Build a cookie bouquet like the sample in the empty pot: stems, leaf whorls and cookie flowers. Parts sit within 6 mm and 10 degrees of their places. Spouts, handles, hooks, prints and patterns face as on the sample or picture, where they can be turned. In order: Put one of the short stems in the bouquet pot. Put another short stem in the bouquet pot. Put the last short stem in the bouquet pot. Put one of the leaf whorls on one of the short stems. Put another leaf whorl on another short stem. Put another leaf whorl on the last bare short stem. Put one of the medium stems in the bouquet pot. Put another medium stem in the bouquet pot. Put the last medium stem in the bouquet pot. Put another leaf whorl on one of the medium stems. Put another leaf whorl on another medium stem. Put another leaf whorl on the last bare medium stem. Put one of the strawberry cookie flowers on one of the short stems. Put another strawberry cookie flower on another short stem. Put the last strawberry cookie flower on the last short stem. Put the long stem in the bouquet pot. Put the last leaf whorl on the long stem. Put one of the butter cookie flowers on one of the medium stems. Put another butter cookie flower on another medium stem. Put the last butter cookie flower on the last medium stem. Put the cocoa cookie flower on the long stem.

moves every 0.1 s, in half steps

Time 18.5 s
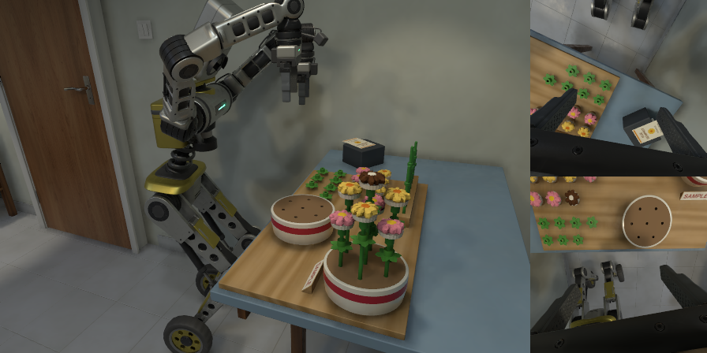C523 R513552503500600500478500402110e448522484 L530572579500600500522500598110e511529648

hold
R500496500 L500496500
R500488500e500488500 L500488500e500488500
R500476500e500476500 L500476500e500474500
R500466500e500466500 L500466500e500464500
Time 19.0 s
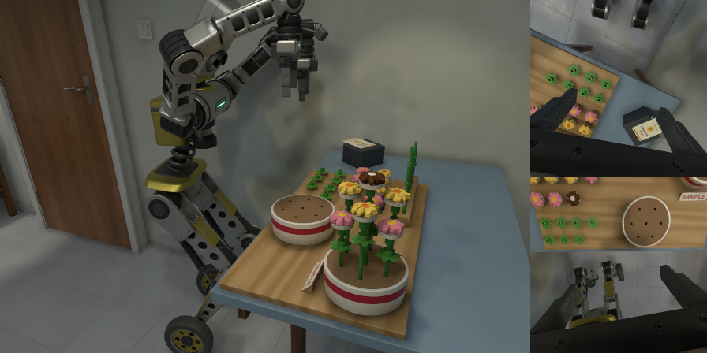C523 R513548503500600500478500402110e448519485 L530568579500600500522500598110e511526648

R500458500e502460501 L500458500e500460500
R500448500e502456504 L500448500e498456499
R500454500e501456503 L500454500e498458499
R500460500e500460500 L500460500e500460500
R500462500e500460500 L500462500e502462501
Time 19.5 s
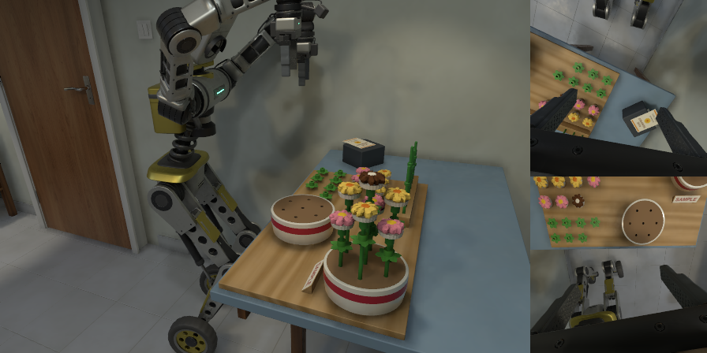C523 R513535503500600500478500402110e448508485 L530555579500600500522500598110e511514648

R500460500e500460500 L500460500e500460500
R500460500e500460500 L500460500e500460500
R500462500e500460500 L500462500e500460500
R500462500e500460500 L500462500e500462500
R500460500e500462500 L500460500e500462500
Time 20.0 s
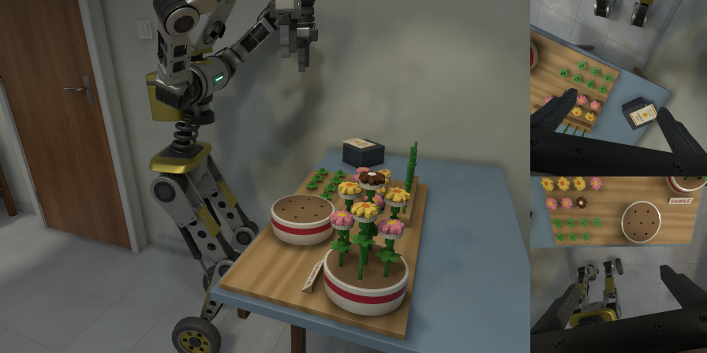C523 R512524503500600500478500402110e448497485 L530544579500600500522500598110e511503648

R500460500e500462500 L500460500e500462500
R500462500e500462500 L500462500e500462500
R500464500e500462500 L500464500e500462500
R500464500e500462500 L500464500e500462500
R500464500e500462500 L500464500e500462500
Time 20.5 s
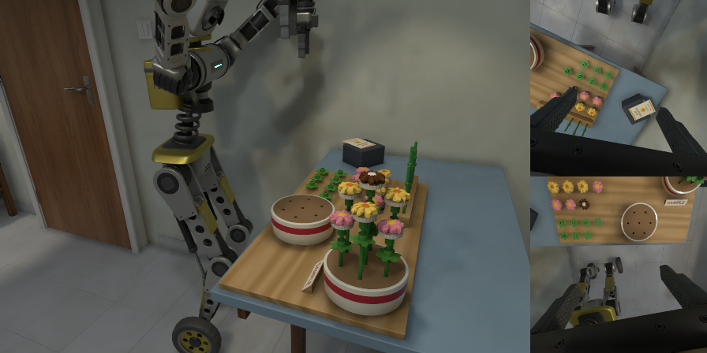C523 R513513503500600500478500402110e448486485 L530533579500600500522500598110e511492648

R500464500e501462498 L500464500e500462500
R500468500e499464497 L500468500e502462501
R500476500e499466494 L500476500e503466502
R500486500e498480496 L500486500e503480502
hold
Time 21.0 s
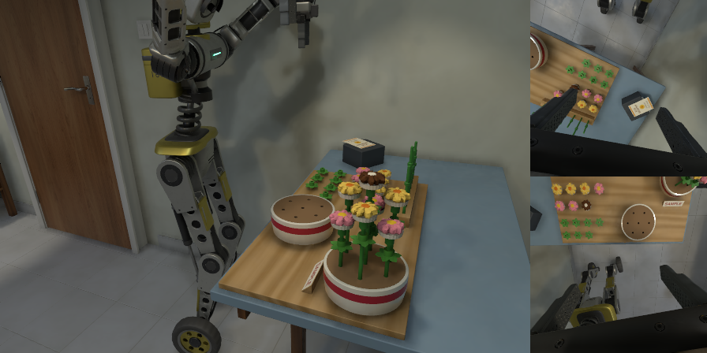C523 R512507503500600500478500402110e447477484 L530527579500600500522500598110e512483648

hold
hold
hold
hold
B500500498
B501500492
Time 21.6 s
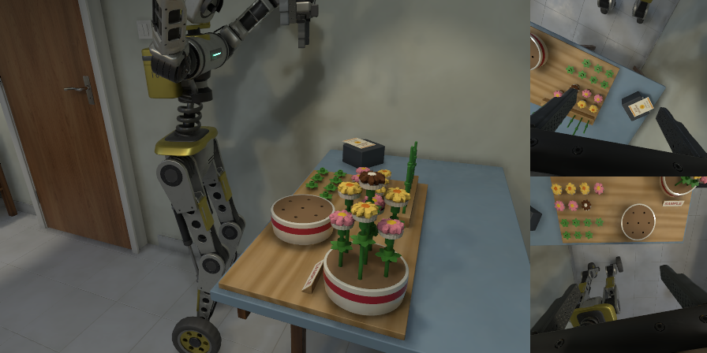C523 R512507503500600500478500402110e447477484 L530527579500600500522500598110e512484648

B501500484
B501500475
R499500497 L499500497 B502500467
B503500459
B504500452
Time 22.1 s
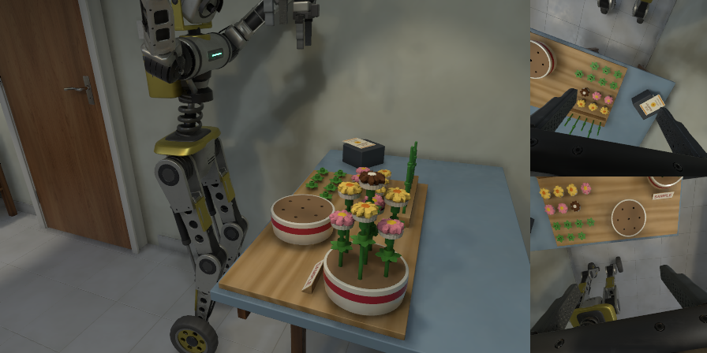C523 R503507494500600500468500405110e437477483 L529527568500600500532500595110e518484639

R498500499 B504500446
B504500440
B504499434
B505499429
L499500497 B505500426
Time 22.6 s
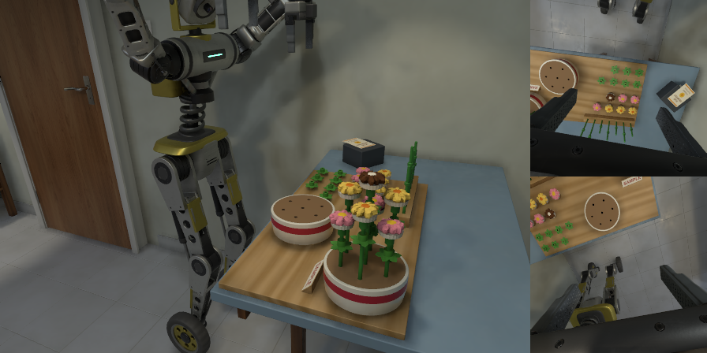C523 R480507478500600500446500416110e413477483 L523527544500600500554500584110e529484615

B505500424
B505500422
B505500420
R498500499 B505499420
B506499421
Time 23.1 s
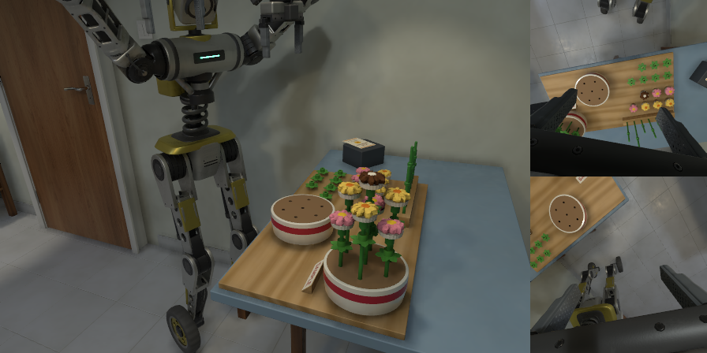C523 R447507467500600500423500436110e384477492 L507527517500600500577500564110e535484583

B506500423
B505500425
B504500429
B504500433
B504499438
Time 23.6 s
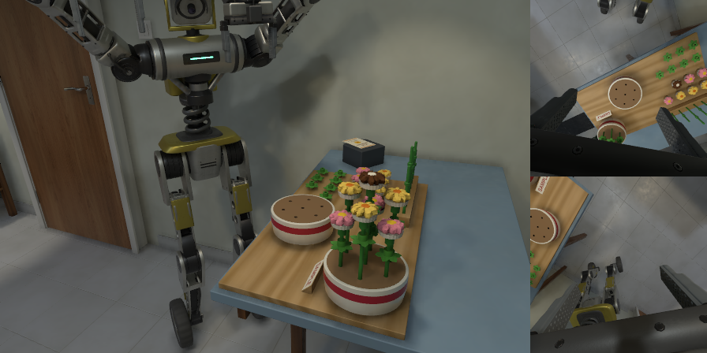C523 R414507466500600500408500460110e361477508 L486527497500600500592500540110e531484552

R503500499 L502500501 B504499444
B504500451
B503500458
B502500465
B502500473
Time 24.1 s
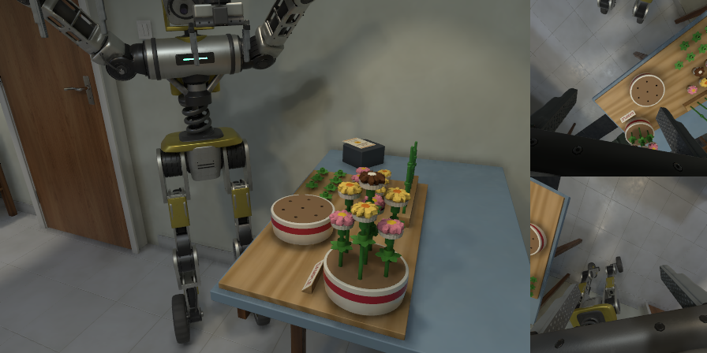C523 R393507471500600500402500478110e348477521 L470527488500600500598500522110e524484534

B501500482
R503500499 L503500499 B501500490
hold
R503500499 L502500501
hold
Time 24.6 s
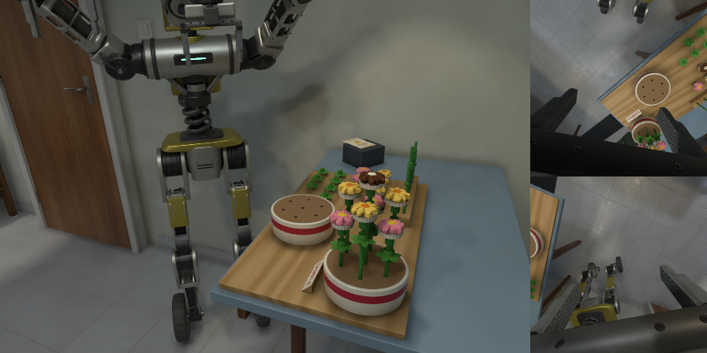C523 R390507472500600500402500481110e347477524 L467527486500600500598500519110e523484530

hold
hold
L513506502500496500460
L532514502500490500460
L557522505500480500460
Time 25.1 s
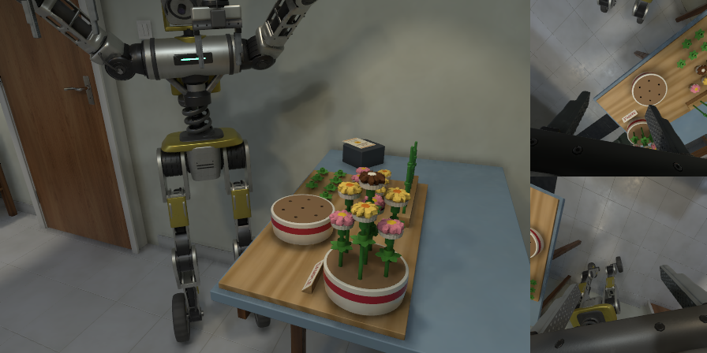C523 R389507472500600500402500481110e347477524 L471529487500600500597500524068e525484531

L575530507500470500460
L579534508500464500460e557514534
L575532507500464500483e551514535
L570528506500464500500e545516533
L568528507500462500500e542516531
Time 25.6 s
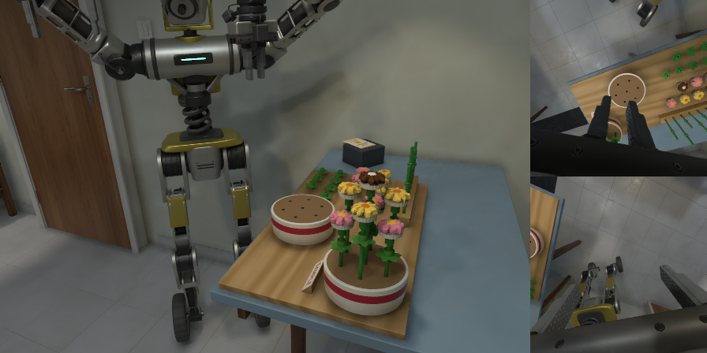C523 R389507472500600500402500481110e347477524 L492538489500600500583500555022e541489540

L563528506500462500500e536516529
L560526504500464500500
L557524505501464498500
L557524505501462498500
L554524505500462500500
